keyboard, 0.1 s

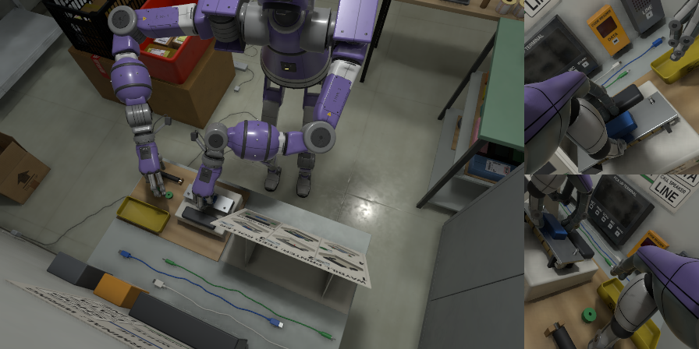R -395 985 488, 4 97 -23, 14 -24 -96, 96, tips 15 -10 123, 24 104 125, 6 106 125, -10 40 66. L -237 979 422, -2 100 -6, 40 7 92, 37, tips 15 -21 124, 24 -73 125, 6 -73 125, -10 -40 66. Base. Camera 1086, -5 89 45, 100 6 0

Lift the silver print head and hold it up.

R> x20 thumb 0 5 0 index 0 -4 0 middle 0 -4 0 L> x8
